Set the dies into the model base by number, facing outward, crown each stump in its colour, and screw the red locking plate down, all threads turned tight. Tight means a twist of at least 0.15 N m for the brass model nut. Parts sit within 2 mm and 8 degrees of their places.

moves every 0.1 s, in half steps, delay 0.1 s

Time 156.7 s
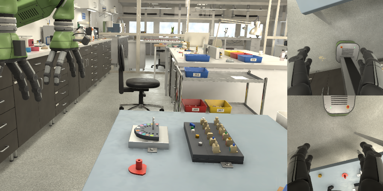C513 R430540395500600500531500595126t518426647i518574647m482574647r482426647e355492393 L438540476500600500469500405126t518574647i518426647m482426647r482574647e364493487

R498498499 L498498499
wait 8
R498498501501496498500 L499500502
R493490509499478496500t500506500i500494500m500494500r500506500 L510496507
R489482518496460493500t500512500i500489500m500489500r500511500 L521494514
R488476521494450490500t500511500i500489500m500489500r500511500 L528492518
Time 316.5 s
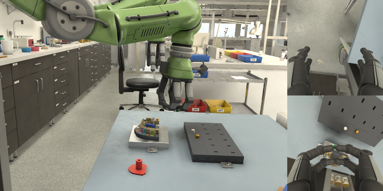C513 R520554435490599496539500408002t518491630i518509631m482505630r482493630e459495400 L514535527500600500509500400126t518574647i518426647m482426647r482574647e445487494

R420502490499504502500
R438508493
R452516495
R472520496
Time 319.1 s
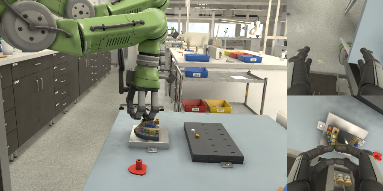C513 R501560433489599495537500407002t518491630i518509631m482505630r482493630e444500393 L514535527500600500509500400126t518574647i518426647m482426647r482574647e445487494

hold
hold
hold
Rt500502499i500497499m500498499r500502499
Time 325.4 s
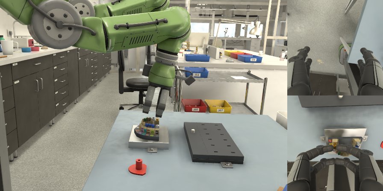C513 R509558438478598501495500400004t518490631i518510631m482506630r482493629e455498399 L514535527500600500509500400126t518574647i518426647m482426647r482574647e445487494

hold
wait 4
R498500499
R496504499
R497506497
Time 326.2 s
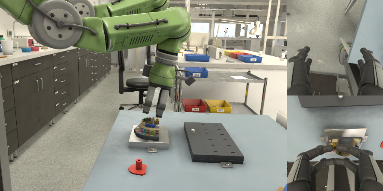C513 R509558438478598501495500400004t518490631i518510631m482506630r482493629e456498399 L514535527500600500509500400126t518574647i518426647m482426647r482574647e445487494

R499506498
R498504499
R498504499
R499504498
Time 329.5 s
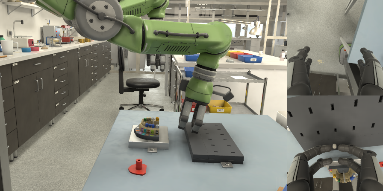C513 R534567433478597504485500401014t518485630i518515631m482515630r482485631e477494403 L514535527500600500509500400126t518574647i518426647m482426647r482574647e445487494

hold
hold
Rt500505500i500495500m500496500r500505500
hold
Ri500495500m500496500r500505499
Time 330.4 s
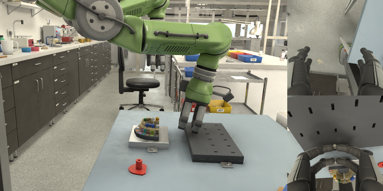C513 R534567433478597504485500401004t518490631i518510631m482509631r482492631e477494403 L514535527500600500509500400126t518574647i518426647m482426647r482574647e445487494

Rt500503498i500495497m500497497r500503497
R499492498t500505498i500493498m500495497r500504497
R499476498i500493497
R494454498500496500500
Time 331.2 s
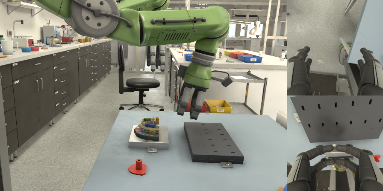C513 R531556434478598502493500400004t518489631i518509631m482506630r482494630e473492403 L514535527500600500509500400126t518574647i518426647m482426647r482574647e445487494

R400496507499462502500
R410502508499466502500
R427508508499474502500
R451514505499482502500
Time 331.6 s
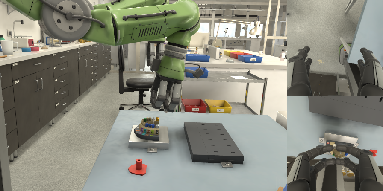C513 R513554435479598496518500402004t518489631i518509631m482506630r482494630e459495400 L514535527500600500509500400126t518574647i518426647m482426647r482574647e445487494

R475522501
R490520499
hold
R498502499
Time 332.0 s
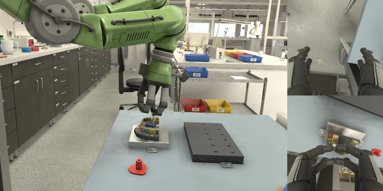C513 R506558436478597494526500403004t518489631i518509631m482506630r482494630e454496399 L514535527500600500509500400126t518574647i518426647m482426647r482574647e445487494

hold
hold
hold
hold
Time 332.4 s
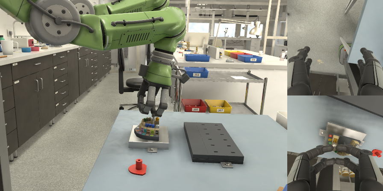C513 R506558436478597494526500403004t518489631i518509631m482506630r482494630e454496399 L514535527500600500509500400126t518574647i518426647m482426647r482574647e445487494

hold
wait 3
R497504497500498500500
R497506497500496500500
R499506498
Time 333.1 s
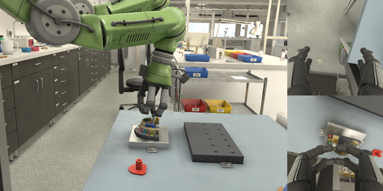C513 R506558436478597494526500403004t518489631i518509631m482506630r482494630e454497399 L514535527500600500509500400126t518574647i518426647m482426647r482574647e445487494

R501506498
R499506498
R499504498
R498502499
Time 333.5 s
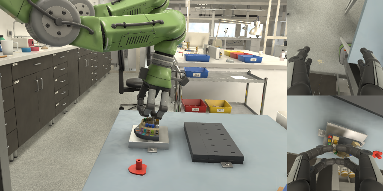C513 R506560436478597494527500404004t518489631i518509631m482506630r482494630e454497399 L514535527500600500509500400126t518574647i518426647m482426647r482574647e445487494

R498502499
hold
hold
Rt500504498i500494496m500497498
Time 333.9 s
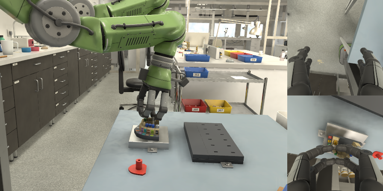C513 R506560436478597494527500404004t518489631i518509631m482506630r482494630e454497399 L514535527500600500509500400126t518574647i518426647m482426647r482574647e445487494

Rt500501499i500497498m500499499r500501499
Rt500499500i500501500m500501500r500499500
Rm500501500
Rt500498500i500503500m500502500r500498500
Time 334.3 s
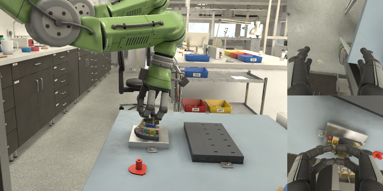C513 R506560436478597494527500404004t518489631i518509631m482507630r482493630e454497399 L514535527500600500509500400126t518574647i518426647m482426647r482574647e445487494

Rt500495500i500506500m500506500r500494500
Rt500493499i500508499m500510500r500490500
Rt500495500i500506500r500491501
Rt500498500i500504500
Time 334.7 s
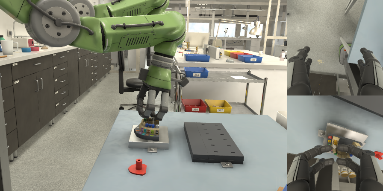C513 R506560436478597494527500404014t518484631i518514631m482512630r482488630e454497399 L514535527500600500509500400126t518574647i518426647m482426647r482574647e445487494

hold
hold
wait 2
R499490498
R499476498
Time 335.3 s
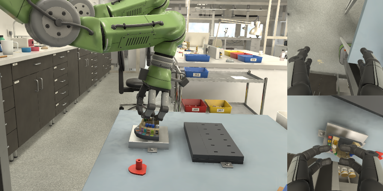C513 R506560436478597494527500404020t518482631i518518631m482518630r482483631e454497399 L514535527500600500509500400126t518574647i518426647m482426647r482574647e445487494

R498464499
R498460499
R499460498
R499464498
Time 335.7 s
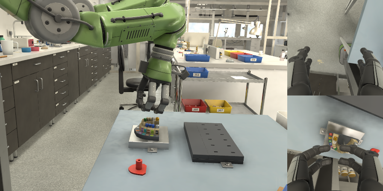C513 R506554436478597494527500404020t518482631i518518631m482518630r482483631e454495399 L514535527500600500509500400126t518574647i518426647m482426647r482574647e445487494

R499476498
hold
hold
hold
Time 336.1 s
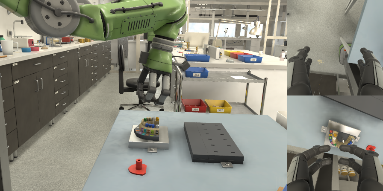C513 R506549436478597494527500404020t518482631i518518631m482518630r482483631e454493399 L514535527500600500509500400126t518574647i518426647m482426647r482574647e445487494

hold
B494504500
B482512499
R494498500 B469522498
B459529498
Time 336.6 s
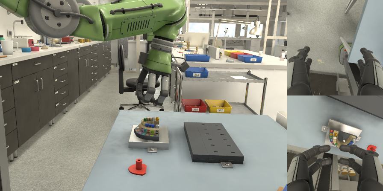C513 R505550437478597494527501404020t518482631i518518631m482518630r482483631e451493401 L512535527499600500509500400126t518574647i518426647m482426647r482574647e442487496

B455532498
B457529498
B467523498
B480514499
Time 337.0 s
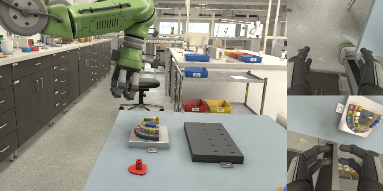C513 R483549448479598494527500404020t518482631i518518631m482518630r482483631e432493410 L492534539500600500509500400126t518574647i518426647m482426647r482574647e424487506

hold
hold
hold
hold
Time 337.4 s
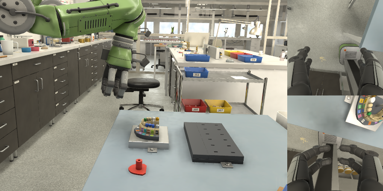C513 R479549450478597494527500404020t518482631i518518631m482518630r482483631e428493414 L488535541500600500508500400126t518574647i518426647m482426647r482574647e420487509

hold
hold
hold
hold
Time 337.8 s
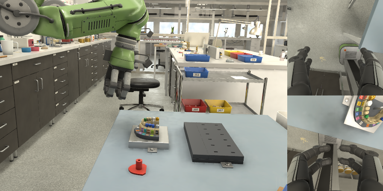C513 R480549450478597494527500404020t518482631i518518631m482518630r482483631e427493413 L488535541500600500508500400126t518574647i518426647m482426647r482574647e419487509

hold
hold
R507502477500502500500
R509502461500508500500
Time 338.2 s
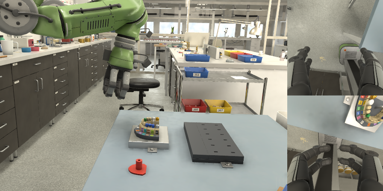C513 R480550450478597494527500404020t518482631i518518631m482518630r482483631e428493414 L488535541500600500508500400126t518574647i518426647m482426647r482574647e420487509

R512504451496534499500
R514504452493560496500
R517504453491576495500
R519506454490580497500
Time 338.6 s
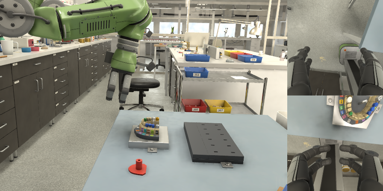C513 R483550442478597497505498400020t518482631i518518631m482518630r482483631e427494411 L488535541500600500508500400126t518574647i518426647m482426647r482574647e419487509

R524506453490580497500
R524506453490580497500
R522506452490580497500
R524506451490580497500
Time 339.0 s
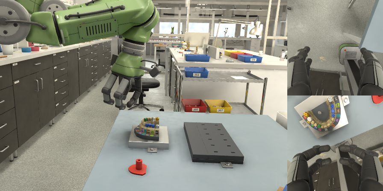C513 R488552432479598503450492414020t518482631i518518631m482518630r482483631e427498407 L488535541500600500508500400126t518574647i518426647m482426647r482574647e420487509

R525506449491580495500 L496498499
R527506447491580495500
R527506447490578497500
R530506446490578497500
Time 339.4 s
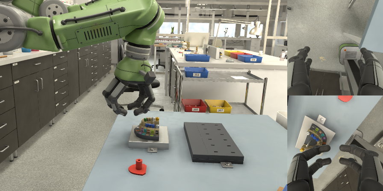C513 R493553422485599507411489456020t518482631i518518631m482518630r482483631e427501404 L488535541500600500508500400126t518574647i518426647m482426647r482574647e419487509

R528506444490580497500
R527504441490580497500
R523504440490580497500
R522502438490580497500
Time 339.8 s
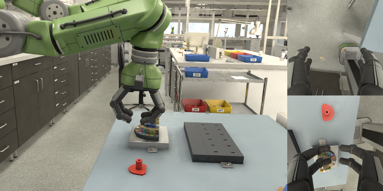C513 R499555411490599508401489511020t518482631i518518631m482518630r482483631e429503402 L488535541500600500508500400126t518574647i518426647m482426647r482574647e419487509

R518502436490580497500
R517504434490580497500
R514514437490580497500
R512526443490578497500
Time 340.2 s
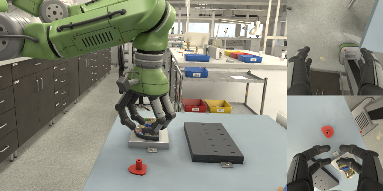C513 R504556398496600506423493563020t518482631i518518631m482518630r482483631e430505399 L488535541500600500508500400126t518574647i518426647m482426647r482574647e419487509

R509538461490572497500
R504542478490562497500
R500538492495538496500
R498528499
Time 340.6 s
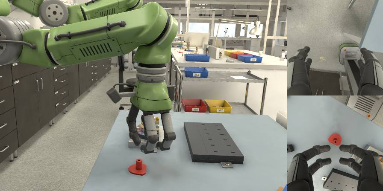C513 R506563389499600501463499593020t518482631i518518631m482518630r482482631e430507398 L488535541500600500508500400126t518574647i518426647m482426647r482574647e419487509

R498514501
hold
hold
hold
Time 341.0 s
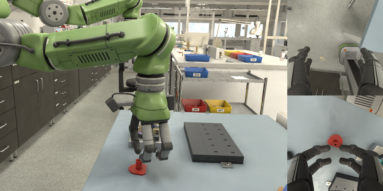C513 R506567389500600500469500595020t518482631i518518631m482518630r482482631e429508398 L488535541500600500508500400126t518574647i518426647m482426647r482574647e419487509

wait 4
R498498501
hold
hold
hold
R498506501
R496512501
R494514500
